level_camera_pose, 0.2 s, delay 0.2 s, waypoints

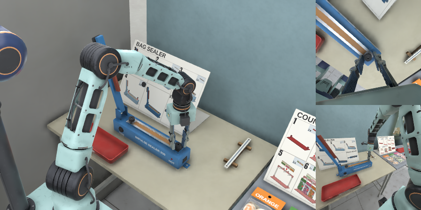R 95 1045 1083, -1 100 0, 95 1 31, 34. Base. Camera 1143, 1 62 78, 100 -1 0
R524761521499600500595501531034 B500500500

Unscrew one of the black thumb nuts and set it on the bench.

R524761521499600500598501478018
